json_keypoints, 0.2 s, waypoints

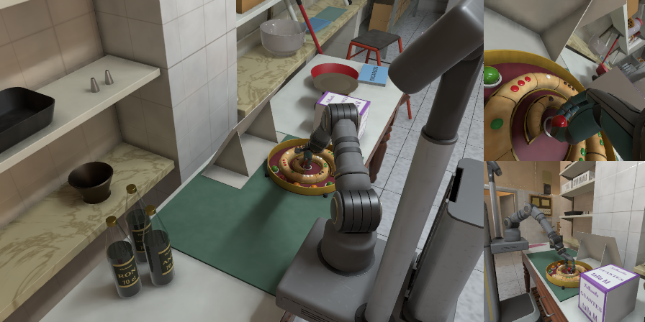R 355 -495 45, 1 0 -100, 50 -87 1, 19, tips 13 23 105, 20 54 106, 5 55 105. Base. Camera -59 763 1045, 39 -69 -61, -87 -49 0
{"arm": {"points": [354.0, -494.7, 165.1, 345.6, -477.9, 45.0, 365.1, -512.0, 45.3], "thumb": [12.8, 22.5, 104.6], "index": [20.0, 53.7, 105.7], "middle": [5.1, 55.2, 105.1]}, "base": [0.0, 0.0, 0.000]}

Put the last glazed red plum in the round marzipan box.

{"arm": {"points": [353.5, -494.8, 154.7, 348.9, -484.5, 34.6, 361.2, -506.0, 34.9], "thumb": [13.6, 30.5, 102.8], "index": [19.0, 47.8, 104.0], "middle": [5.0, 52.7, 104.5]}, "base": [0.1, 0.2, 0.000]}
